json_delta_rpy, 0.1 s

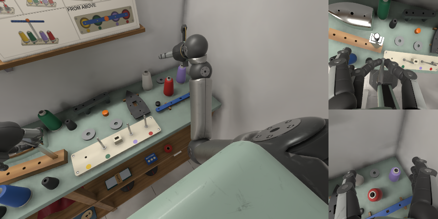R 623 -434 209, 76 -28 -58, -33 -94 1, 126, tips 0 -75 145, 23 74 147, 0 74 147, -23 74 147. L 479 180 201, 36 -8 -93, 4 -99 10, 2, tips 0 10 144, 23 -79 145, 0 -10 146, -23 -79 145. Base. Camera 118 -40 590, 53 -34 -78, -54 -84 0

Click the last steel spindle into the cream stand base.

{"right": {"position": {"x": 0.0, "y": -0.7, "z": -0.3}}, "left": {"position": {"x": -0.6, "y": -16.4, "z": -7.2}, "rotation": {"roll": 0.3, "pitch": 0.7, "yaw": 3.9}, "grip": 0.00}}
